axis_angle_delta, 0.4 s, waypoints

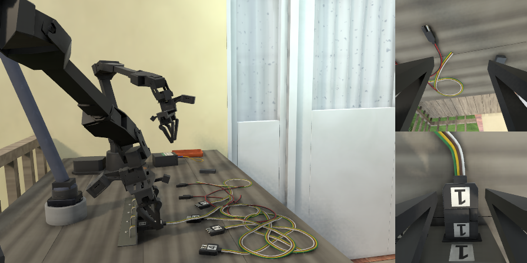R 242 -127 37, 25 4 -97, 14 -99 0, 47. L 278 299 155, 24 -3 -97, 15 99 0, 53. Camera 310 -795 332, 5 99 -14, 100 -5 -2

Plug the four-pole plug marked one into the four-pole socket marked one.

right position: -0.1 0.0 1.4; rotation: -0.15 0.33 0.93 0.7
left position: 0.0 0.0 0.0; rotation: -0.57 0.45 0.69 0.1; gripper: 5.3
